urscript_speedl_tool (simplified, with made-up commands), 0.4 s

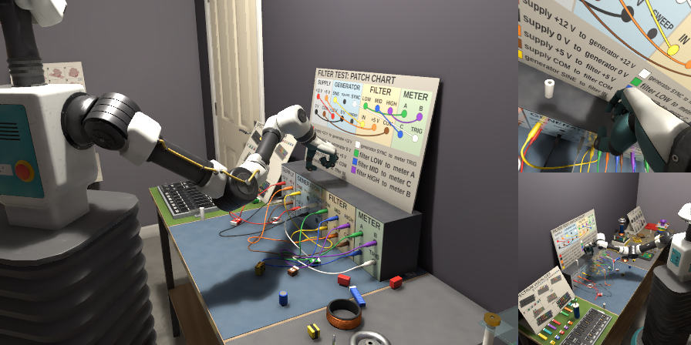R 191 410 1226, 1 99 13, 96 -4 27, 17, tips 17 25 106, 17 69 107, 6 43 74, -10 40 66, -21 40 59. Base. Camera 637, -1 32 95, 100 3 0

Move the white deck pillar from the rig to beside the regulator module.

speedl(in_tool([0.212, 0.026, -0.017, 0.22, 0.04, -0.94]), a=5)
rq_move(211)
set_thumb([0.000, 0.000, 0.000])
set_index([0.000, 0.000, 0.000])
set_middle([0.000, 0.000, 0.000])
set_ring([0.000, 0.000, 0.000])
set_little([0.000, 0.000, 0.000])
set_base([0.000, 0.000, 0.000])
